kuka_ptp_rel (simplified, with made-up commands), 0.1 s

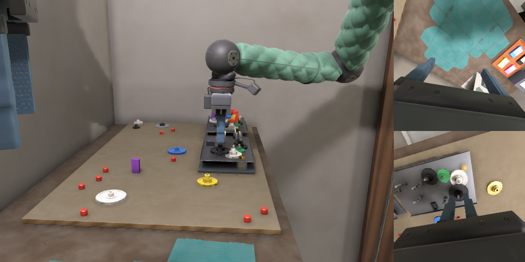R joints -42 42 25 136 47 -97 40, 330 -512 898, 1 0 -100, 42 91 0, 21. L joints 79 27 -85 102 80 -92 74, 739 -13 1094, 0 0 -100, 0 100 0, 110. Torso joints 835. Base. Camera 693 297 1153, -33 -91 -26, -94 34 0

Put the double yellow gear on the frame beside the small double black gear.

R: PTP_REL {A1 1.29, A2 2.11, A3 -2.09, A4 0.42, A5 0.65, A6 0.10, A7 2.96}
R: GRIP(32.1)
L: PTP_REL {A1 -0.03, A2 -0.02, A3 -0.02, A4 -0.06, A5 -0.03, A6 0.03, A7 -0.04}
